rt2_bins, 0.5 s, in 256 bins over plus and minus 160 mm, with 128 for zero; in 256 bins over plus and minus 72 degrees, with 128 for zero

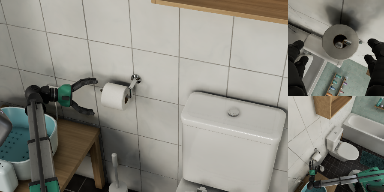R 425 785 720, 94 -22 -26, 32 33 89, 124, tips 18 -70 146, 18 70 147, -18 70 147, -18 -70 146. Camera 44 -753 2053, 28 70 -65, 91 -41 -4

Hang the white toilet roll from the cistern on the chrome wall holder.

0 83 107 128 128 128 128 4 128 128 128 128 128 128 128 128 128 128 128 128
